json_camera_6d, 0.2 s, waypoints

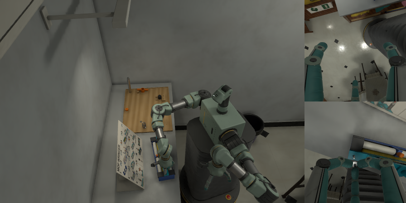R 92 457 1671, 6 70 71, 12 -71 69, 12, tips 0 -15 132, 12 7 132, -11 6 132. L 347 424 1380, 6 70 71, -30 -66 68, 142, tips 0 82 147, 71 -41 147, -71 -41 147. Base. Camera 1624, -6 -70 -71
{"right": {"position": [0.092, 0.457, 1.671], "rotation": [-0.991, -0.042, 0.125, 0.118, -0.711, 0.693], "gripper": 0.012, "thumb": [0.000, -0.015, 0.132], "index": [0.012, 0.007, 0.132], "middle": [-0.011, 0.006, 0.132]}, "left": {"position": [0.347, 0.424, 1.380], "rotation": [-0.951, 0.256, -0.175, -0.304, -0.664, 0.683], "gripper": 0.142, "thumb": [0.000, 0.082, 0.147], "index": [0.071, -0.041, 0.147], "middle": [-0.071, -0.041, 0.147]}, "base": [0.000, 0.000, 0.000]}

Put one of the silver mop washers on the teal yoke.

{"right": {"position": [0.093, 0.463, 1.672], "rotation": [-0.992, -0.042, 0.121, 0.115, -0.708, 0.697], "gripper": 0.000, "thumb": [0.000, -0.012, 0.130], "index": [0.009, 0.005, 0.130], "middle": [-0.007, 0.004, 0.129]}, "left": {"position": [0.346, 0.424, 1.380], "rotation": [-0.951, 0.255, -0.175, -0.304, -0.664, 0.683], "gripper": 0.142, "thumb": [0.000, 0.082, 0.147], "index": [0.071, -0.041, 0.147], "middle": [-0.071, -0.041, 0.147]}, "base": [0.000, 0.000, 0.000]}
